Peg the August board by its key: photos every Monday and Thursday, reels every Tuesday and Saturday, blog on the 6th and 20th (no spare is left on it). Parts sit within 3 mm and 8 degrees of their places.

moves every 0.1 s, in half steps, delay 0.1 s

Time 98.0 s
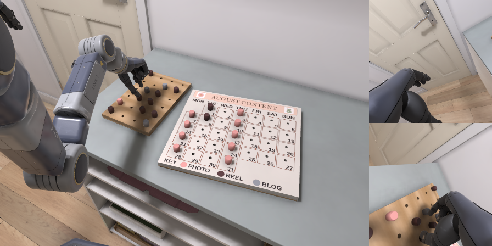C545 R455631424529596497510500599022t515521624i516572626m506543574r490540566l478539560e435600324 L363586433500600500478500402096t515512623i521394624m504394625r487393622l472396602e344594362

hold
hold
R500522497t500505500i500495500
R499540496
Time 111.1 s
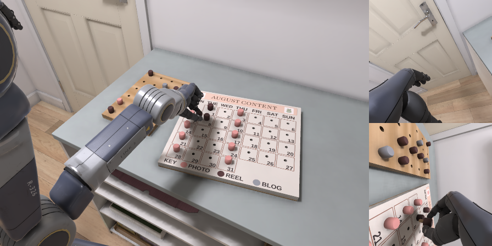C545 R504629388564575517482494598006t515533624i515562625m507544564r490542557l478541551e436601291 L363586433500600500478500402096t515512623i521394624m504394625r487393622l472396602e343594362

R507506483498494480500
R505502488499496487500
hold
hold
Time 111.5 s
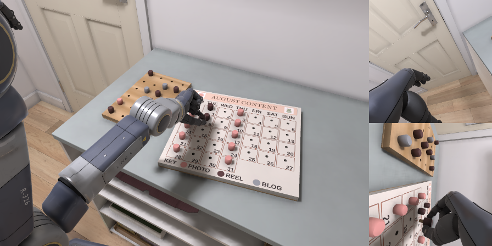C545 R506630386571568518478497597006t515533624i515562625m507544564r490542557l478541551e435600288 L363586433500600500478500402096t515512623i521394624m504394625r487393622l472396602e343594362

hold
R500516500
R502532499
R502532499
R500522497
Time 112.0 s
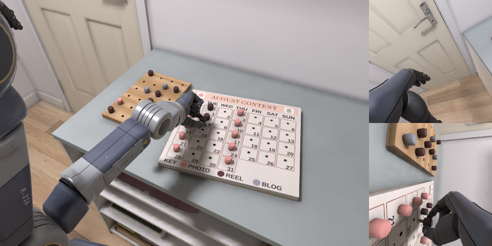C545 R506634386571568518478497598006t515533624i515562625m507544564r490542557l478541551e436600287 L363586433500600500478500402096t515512623i521394624m504394625r487393622l472396602e343594362

R499522498
R499524498
R499516498
hold
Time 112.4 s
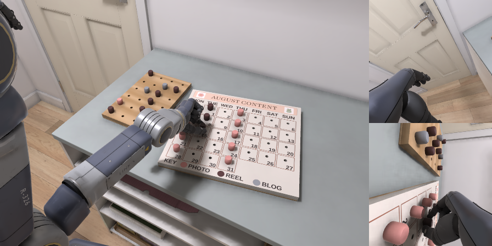C545 R506639386571568518478497597006t515533624i515562625m507544564r490542557l478541551e436600287 L363586433500600500478500402096t515512623i521394624m504394625r487393622l472396602e344594362

Rt502508498i501491497r500501499
R499502498t503510497i502489496m500501499
Rt503512497i502488496
Rt503513496i502487496
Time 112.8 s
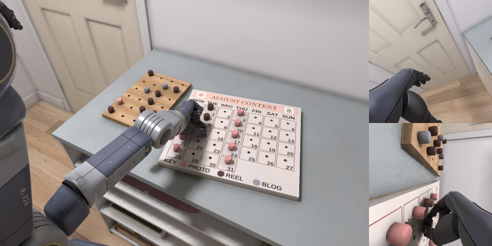C545 R506639386571568518478497597006t514532624i515561625m507545563r490542556l478541551e436600287 L363586433500600500478500402096t515512623i521394624m504394625r487393622l472396602e344594362

Rt503515495i502486495
Rt504516495i503484495
Rl500501499
Rr499501499
hold
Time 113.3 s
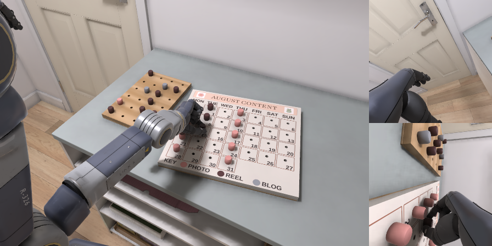C545 R506639386571568518478497597006t515533624i516561625m507545563r490543556l478542551e436600287 L363586433500600500478500402096t515512623i521394624m504394625r487393622l472396602e344594362

hold
hold
hold
hold
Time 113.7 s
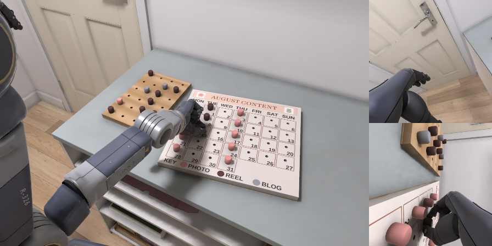C545 R506639386571568518478496597006t515533624i516561625m507545563r490543556l478542550e436600287 L363586433500600500478500402096t515512623i521394624m504394625r487393622l472396602e343594362

hold
hold
hold
hold
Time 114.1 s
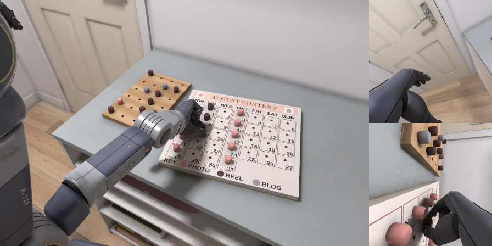C545 R506639386571568518478496597006t515533624i516561625m507545563r490543556l478542550e436600287 L363586433500600500478500402096t515512623i521394624m504394625r487393622l472396602e343594362

hold
hold
hold
hold
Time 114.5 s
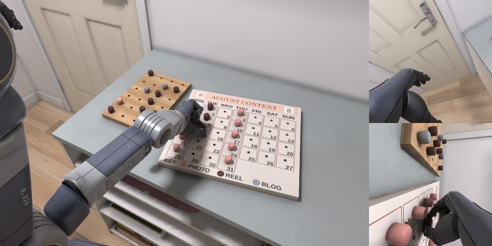C545 R506639386571568518478496597006t515533624i516561625m507545563r490543556l478542550e436600287 L363586433500600500478500402096t515512623i521394624m504394625r487393622l472396602e343594362

Rt505516495
hold
hold
hold
hold
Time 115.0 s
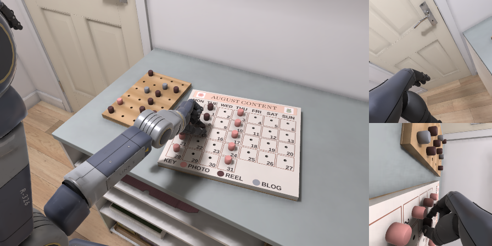C545 R506639386571568518478497597006t515533624i516561625m507545563r490543556l478542550e436600287 L363586433500600500478500402096t515512623i521394624m504394625r487393622l472396602e343594362

hold
R500502497t504513496i501488496
R500500497t501505499i500495499
Rt500499500i500501500
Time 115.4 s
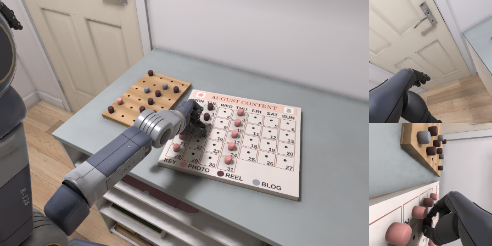C545 R506639386571568518478497597006t515533624i516561625m507545563r490543556l478542550e436600287 L363586433500600500478500402096t515512623i521394624m504394625r487393622l472396602e343594362

R499496498t500498500i501502500
R499482498t500497500i500503500
R496466501501502502500t500496500i500504500
R481460506500504506500t500491500i499508500m500499505r500499502l500499501
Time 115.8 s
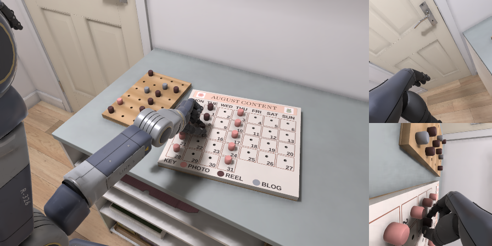C545 R506636386571568518478497598010t515530624i516564626m507545563r490543556l478542550e436600287 L363586433500600500478500402096t515512623i521394624m504394625r487393622l472396602e344594362

R462460517499508511500m500498507r500498506l501498505
R444468528499514520500m500498507r500498504l500498504
R428476536497516524500m499500506r500499507l501498506
R415486543497518527500i500501500m499500504r500499505l500500503
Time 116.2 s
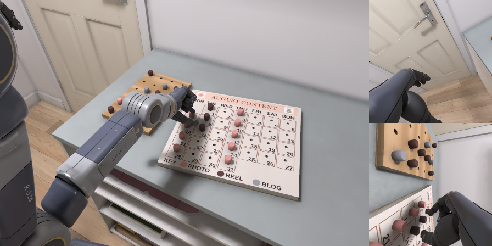C545 R496629391564576512486496599021t515522624i515572626m507543570r490541560l478540555e437601291 L363585433500600500478500402096t515512623i521394624m504394625r487393622l472396602e343594362

R409492545498520531500r500499505l500501503
R408498546498522531500m500500502r500500502l501500502
R408502546498522531500l501499502
R417506541498520528500
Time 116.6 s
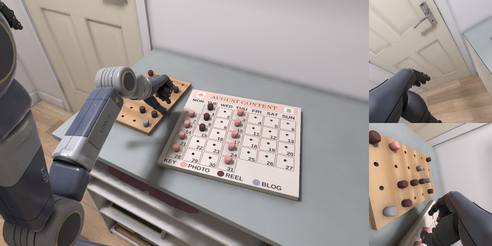C545 R476629401547588502502496600022t515521624i515573626m506543574r490540566l478540559e440602301 L363586433500600500478500402096t515512623i521394624m504394625r487393622l472396602e344594362

R427506535498516525500
R443506526499512520500
R458504519499508514500
R480502510499506508500
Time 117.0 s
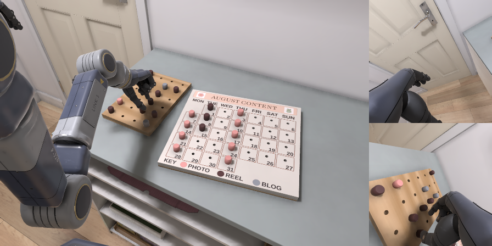C545 R461630408532595496514499599022t515521624i515573626m506543574r490540566l479539559e440602309 L363586433500600500478500402096t515512623i521394624m504394625r487393622l472396602e344594362

hold
hold
hold
hold
R500520497t500504501i500495500
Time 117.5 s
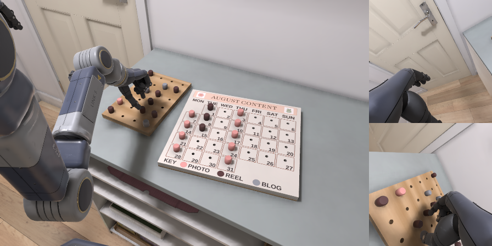C545 R459631409529596496516500599022t515521624i515573626m506543574r490540566l479539559e440602310 L363586433500600500478500402096t515512623i521394624m504394625r487393622l472396602e343594362

R499540496i500494500
R499538496t500505500i500494500
R499524498t500506500i500494500
R499512498t500506500i500494500
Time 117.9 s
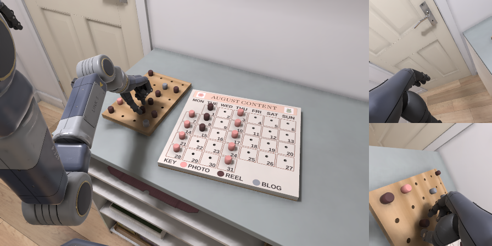C545 R459637408529596496516500599014t515526625i516567626m506543574r490540566l479539559e440602308 L363586433500600500478500402096t515512623i521394624m504394625r487393622l472396602e343594362

Rt500505500i500494500
Rt500506500i500494500
Rt500504500
Rt500507498i501492498m500500499
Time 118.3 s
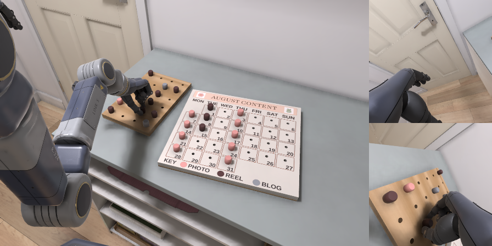C545 R459639408529596496515500599007t515531625i515562626m506543574r490540566l479539559e440602308 L363586433500600500478500402096t515512623i521394624m504394625r487393622l472396602e344594362

Rt501513495i502486495m500500497r500500497l500500498
Ri502487495l501500497
Rt501509497i501493497m500500497r500500497
R502496499m500500497r500500497l501501497
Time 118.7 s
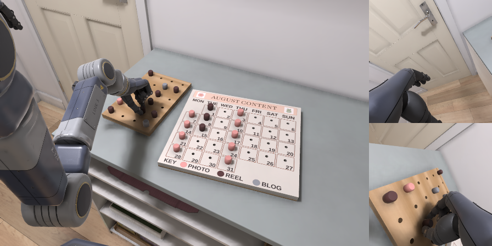C545 R459639409529596496516500599006t515531624i516560626m506544572r490540563l479539557e440602308 L363586433500600500478500402096t515512623i521394624m504394625r487393622l472396602e344594362

R502490499t501508498m500500497
R499480498i501492498m500500497r500500497l500500498
R499472498m500500497r500501497l500500498
R500466497
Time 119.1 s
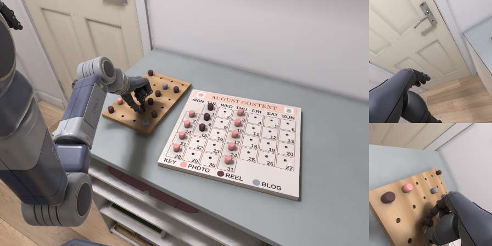C545 R459636408529596496516500599006t515532624i515561626m506544568r490540560l479540554e440602309 L363586433500600500478500402096t515512623i521394624m504394625r487393622l472396602e344594362

R511462491500498500500m500500497r500501498l500501498
R523464480500496500500
R542472466500494500500
R558482454500494500500m500501498r500501499l500501499
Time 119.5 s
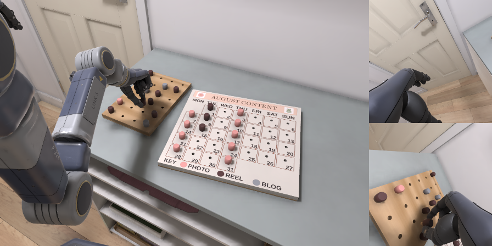C545 R463628406529596497513499599006t515532624i515561626m506544565r490541558l478541552e440602307 L363586433500600500478500402096t515512623i521394624m504394625r487393622l472396602e343594362

R567490446500492500500
R572496442500490500500
R575498443500490500500
R576500441500492500500
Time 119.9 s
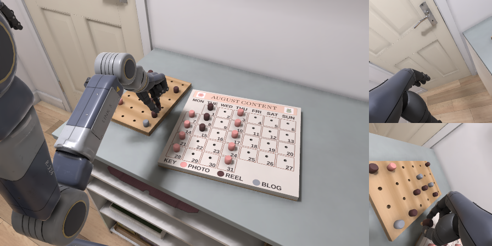C545 R478627394529596499507499600007t515532624i515561626m506545563r490542557l478541552e439602300 L363586433500600500478500402096t515512623i521394624m504394625r487393622l472396602e344594362

R575504440500492500500
R572506442500492500500
R566508448499492498500
R557510456499492498500
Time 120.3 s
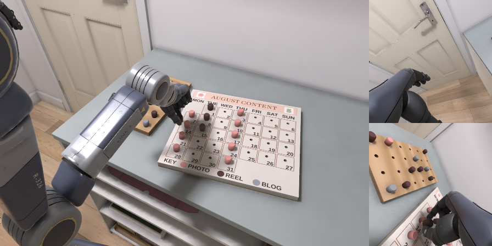C545 R494628382529596500501499600007t515532624i515561626m506545563r490542557l478541551e437602299 L363586433500600500478500402096t515512623i521394624m504394625r487393622l472396602e343594362

R543508465500494500500
R532504472500496500500
R517500485
R506500495
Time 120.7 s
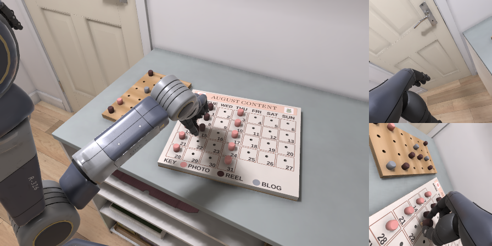C545 R503629375529596501497499600007t515532624i515561626m506545563r490542557l478541551e437602301 L363586433500600500478500402096t515512623i521394624m504394625r487393622l472396602e343594362

hold
hold
R497514500
R497530500
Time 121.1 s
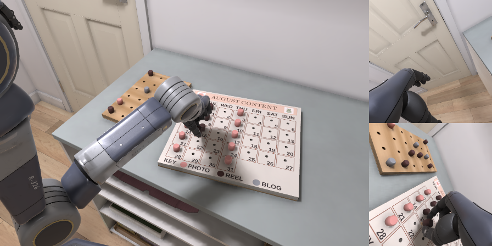C545 R503630375529596501497500600007t515532624i515561626m506545563r490542557l478541551e436602301 L363586433500600500478500402096t515512623i521394624m504394625r487393622l472396602e344594362

R497530500
R497522500
R499522498
R499524498
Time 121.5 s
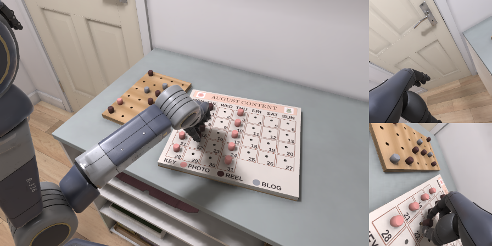C545 R503636376529596501497500600007t515532624i515561626m506545563r490542557l478541551e436602299 L363586433500600500478500402096t515512623i521394624m504394625r487393622l472396602e344594362

R499516498
hold
Rt500510498i502490497r500501499
Rt500511497i502488496
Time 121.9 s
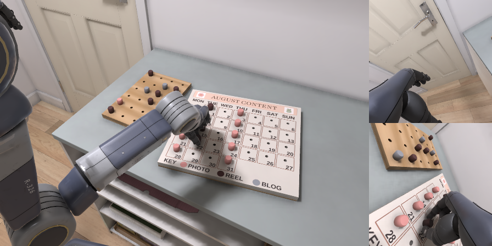C545 R503638376530596502497499600007t515531624i515560626m506545563r490542557l478541551e436602298 L363585433500600500478500402096t515512623i521394624m504394625r487393622l472396602e344594362

Rt500509498i501491497
R500502497t500503499i500497499
R500500497t501499500i500501500r500499501
Rt501498500i500503500
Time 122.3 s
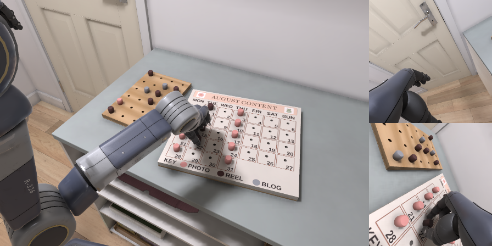C545 R503638376529596501497499600007t514531624i515560626m506545563r490543556l478541551e436602298 L363586433500600500478500402096t515512623i521394624m504394625r487393622l472396602e344594362

R500496497t501497500i500504500
R499482498t500496500i499505500
R496466501t500491500i499510500m500500502r500500503l500499501
R480460507t500493500m500497505r500499504l501498505
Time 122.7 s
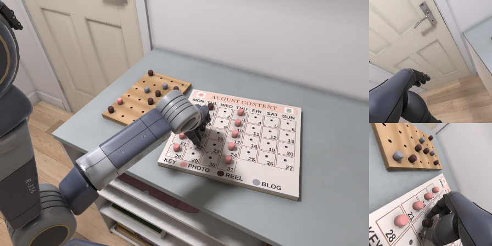C545 R503636376529596501497500600014t515527625i515565626m506545563r490542557l478541551e436602299 L363586433500600500478500402096t515512623i521394624m504394625r487393622l472396602e343594362

R461462516t500496500i500505500m500499507r500499503
R439472527500502500500m500500506r500497504l500499503
R423480536m500501506r500498503l500500502
R412488542500504500500m500499503r500499503
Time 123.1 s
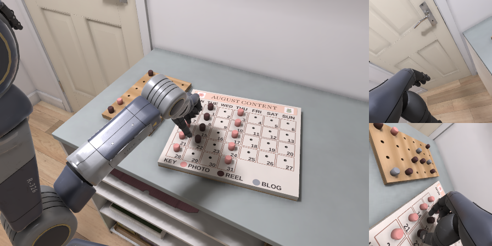C545 R492629380529596501498500600022t515521625i515572626m506544571r490540562l478539556e436602296 L363586433500600500478500402096t515512623i521394624m504394625r487393622l472396602e343594362

R404496545m500500502l500500502
R401498547500504500500m500500501r500501501
R401498547501504502500r500501501l500500502
R401500547501504502500r500501501
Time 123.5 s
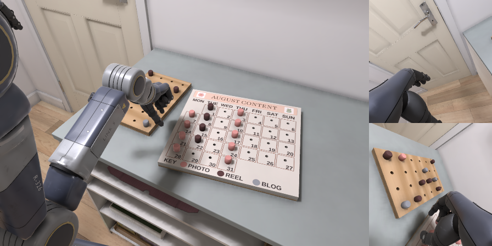C545 R472628391530595500500500600022t515521625i515572626m507543574r490540565l478539558e438602295 L363586433500600500478500402096t515512623i521394624m504394625r487393622l472396602e343594362

R402500546500504500500r500500501l501500501
R402500546500504500500
R404504545501504502500
R412508540
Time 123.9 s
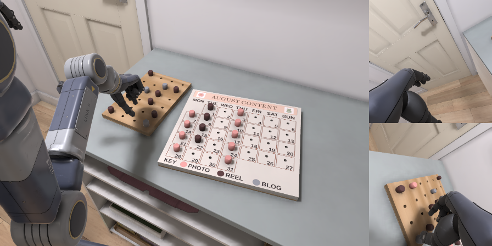C545 R450628401530595499503500600022t515521625i515572626m507543574r491540566l479539559e441602303 L363586433500600500478500402096t515512623i521394624m504394625r487393622l472396602e344594362

R424508535500502500500
R442506527500502500500
R458504519501502502500
R478502508
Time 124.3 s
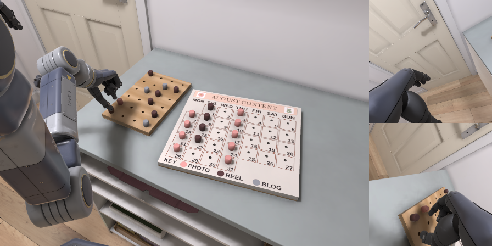C545 R435630408530595499505500600022t515521625i515572626m507543574r491540566l479539559e441602311 L363586433500600500478500402096t515512623i521394624m504394625r487393622l472396602e344594362

Re491500505
R500500500500500500500
hold
R502498499
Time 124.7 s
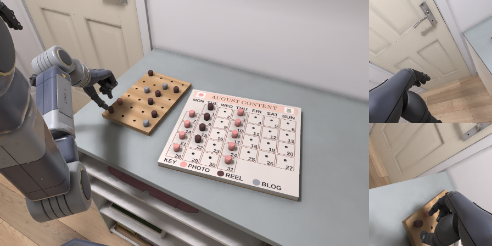C545 R433631409529596499506500600022t515521625i515572626m507543574r491540566l479539559e440602312 L363586433500600500478500402096t515512623i521394624m504394625r487393622l472396602e344594362

R500502497t500505500i500495500
R500520497t500506500i500494500
R499536496i500494500
R499534496t500505500i500494500
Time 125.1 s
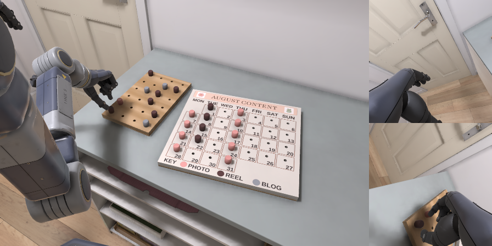C545 R433633409529596499506500600015t515526625i515568626m507543574r491540566l479539559e440602311 L363586433500600500478500402096t515512623i521394624m504394625r487393622l472396602e344594362

R500524497t500505500i500494500
R502512499t500505500i501494500
Rt500505500i501494500
Rt500501499i500498499
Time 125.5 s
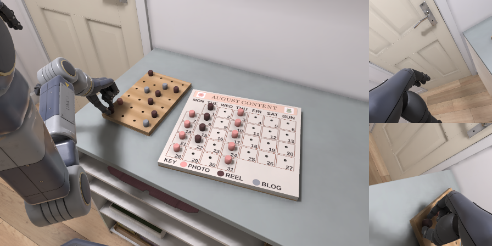C545 R433638409529596499505500600007t515531625i516562626m507543574r491540566l479539559e440602310 L363586433500600500478500402096t515512623i521394624m504394625r487393622l472396602e344594362

Rt501507498i501492497m500500499l500500499
Rt501513496i502486495m500500497r500500497l500500497
Rt502518494i503483494
Rm500500497r500500497
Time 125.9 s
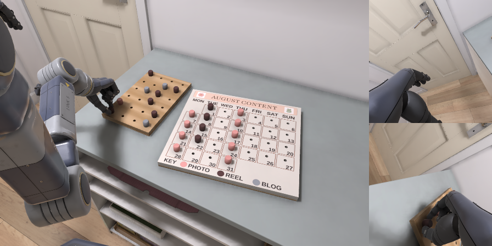C545 R433638409529596499505500600005t515531624i516560625m507543572r491540564l479539558e440602310 L363586433500600500478500402096t515512623i521394624m504394625r487393622l472396602e344594362

Rm500500497r500500497l501501498
R499498498m500500497l501501498
R499490498m500500497r500500497l500501498
R499480498
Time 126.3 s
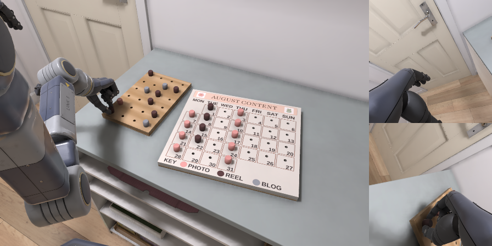C545 R433638409529596499506500600005t515532624i516560625m507544569r491540561l479540555e440602310 L363586433500600500478500402096t515512623i521394624m504394625r487393622l472396602e344594362

R500472497m500500497r499500497l500500498
R502466496
R512462489m500500497r500501498l500501498
R527462482500498500500
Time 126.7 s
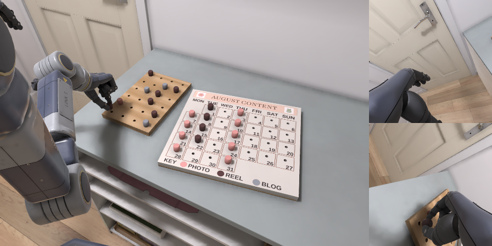C545 R433631409529596499505499600005t515532624i516560625m507544566r490540558l479541553e440602311 L363586433500600500478500402096t515512623i521394624m504394625r487393622l472396602e344594362

R546472468500496500500
R564482455500496500500m500501498r499501499l500500499
R574492445500494500500
R580496443500494500500
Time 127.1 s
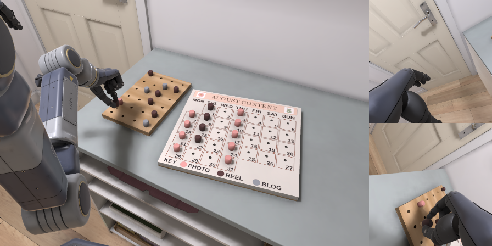C545 R445626401529596500502499600005t515532624i516560625m507544563r490541557l478542552e441603301 L363586433500600500478500402096t515512623i521394624m504394625r487393622l472396602e344594362

R583498443500494500500r500502499
R583500443500494500500
R582500442500494500500
R582500442499492498500
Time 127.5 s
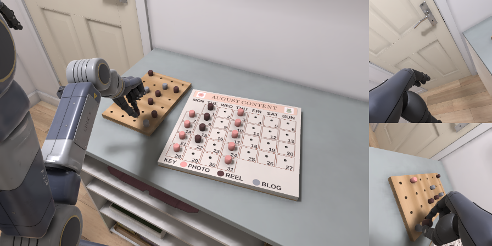C545 R463626389529596501498499600005t515532624i516560625m507545562r490543556l478541551e439601289 L363586433500600500478500402096t515512623i521394624m504394625r487393622l472396602e344594362

R582500442499492498500
R582500442500494500500
R582504442500494500500
R580508443499494498500
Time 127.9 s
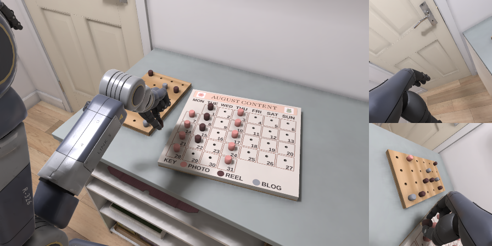C545 R481626377529596503493499600005t515532624i516560625m507545562r490543556l478541551e434600286 L363586433500600500478500402096t515512623i521394624m504394625r487393622l472396602e344594362

R573510449499494498500
R562510456500494500500
R549508465500496500500
R534504475
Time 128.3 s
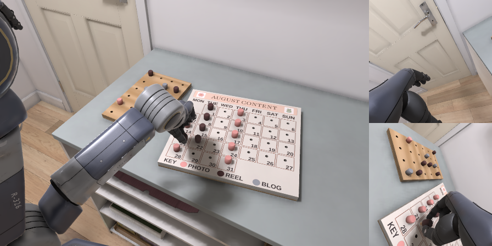C545 R496629366529596504488500599005t515532624i516560625m507545562r490543556l478541551e433601291 L363586433500600500478500402096t515512623i521394624m504394625r487393622l472396602e344594362

R517502485499498498500
R505500493
hold
hold
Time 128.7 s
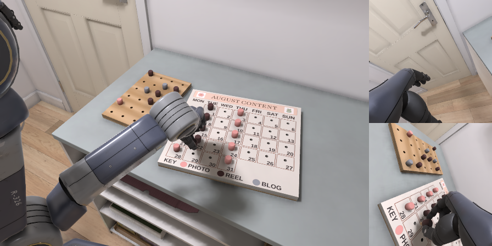C545 R499629364529596504487500599005t515532624i516560625m507545562r490543556l478541551e433601292 L363586433500600500478500402096t515512623i521394624m504394625r487393622l472396602e344594362

R498514501
R498530501
R497530500
R499522498
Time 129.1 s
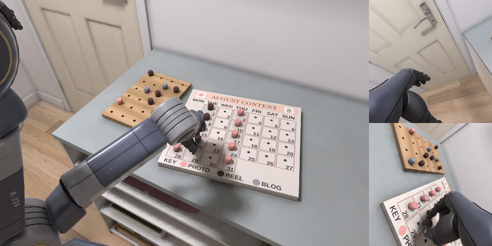C545 R499634364529596504487500599005t515532624i516560625m507545562r490543556l478541551e433601290 L363586433500600500478500402096t515512623i521394624m504394625r487393622l472396602e344594362

R499522498
R499524498
R500516497
hold
